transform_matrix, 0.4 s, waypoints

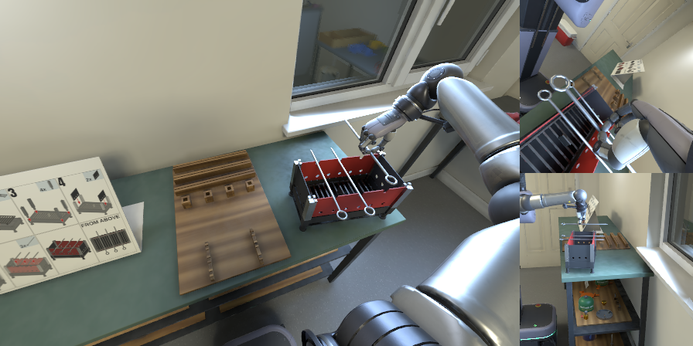R 417 -428 251, 0 0 -100, 13 99 0, 0, tips 15 30 91, 16 44 92, 6 37 53, -9 36 47. Base. Head -18 48. Camera 124 -30 620, 64 -20 -74, -31 -95 0
matrix: -0.991 0.132 0.004 0.417 0.132 0.991 -0.001 -0.428 -0.005 -0.001 -1.000 0.251; gripper: 0.000; thumb: 0.015 0.030 0.091; index: 0.016 0.044 0.092; middle: 0.006 0.037 0.053; ring: -0.009 0.036 0.047
base: 0.000 0.000 0.000
head: -0.316 0.838

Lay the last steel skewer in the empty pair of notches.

matrix: -0.991 0.131 0.004 0.417 0.131 0.991 -0.002 -0.427 -0.004 -0.001 -1.000 0.252; thumb: 0.016 0.036 0.088; index: 0.017 0.039 0.088
base: -0.020 -0.044 -0.032
